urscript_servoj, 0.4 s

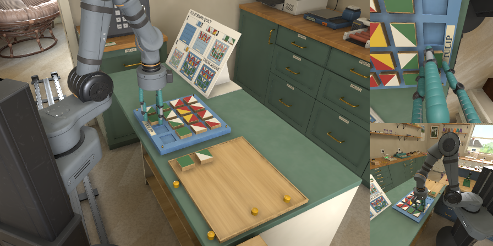R joints 10 18 10 144 -8 30 52, 406 -131 38, 0 0 -100, -100 -2 0, 54. Torso joints 732. Base. Camera -411 -568 671, 76 29 -58, 36 -93 0
servoj([0.1791, 0.3168, 0.1676, 2.5151, -0.1328, 0.5288, 0.9162])
rq_move(148)
set_torso([0.732])
set_base([0.000, 0.000, 0.0000])

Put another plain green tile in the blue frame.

servoj([0.1785, 0.3178, 0.1723, 2.5161, -0.1310, 0.5223, 0.9176])
rq_move(118)
set_base([0.000, 0.000, -0.0001])
